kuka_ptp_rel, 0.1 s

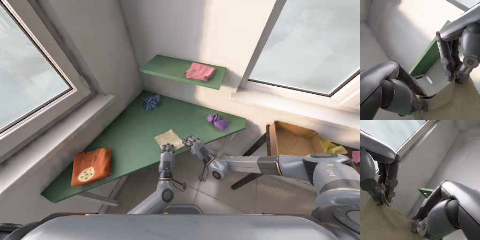R joints 37 53 -94 90 -104 -58 163, 457 -30 924, 64 59 -48, 37 32 88, 0, tips 16 38 124, 24 50 125, 6 49 126, -13 48 121. L joints -18 25 -54 115 76 54 -81, 425 51 924, 88 4 -48, -48 6 -87, 0, tips 16 -41 125, 24 -53 126, 6 -51 126, -13 -48 121. Torso joints 772. Base. Head 0 50. Camera 127 0 1521, 64 0 -77, 0 -100 0

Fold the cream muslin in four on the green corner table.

R: PTP_REL {A1 0.70, A2 2.08, A3 0.05, A4 2.50, A5 1.46, A6 2.30, A7 -0.20}
L: PTP_REL {A1 -0.81, A2 -0.64, A3 1.04, A4 1.98, A5 2.96, A6 -1.81, A7 -2.50}
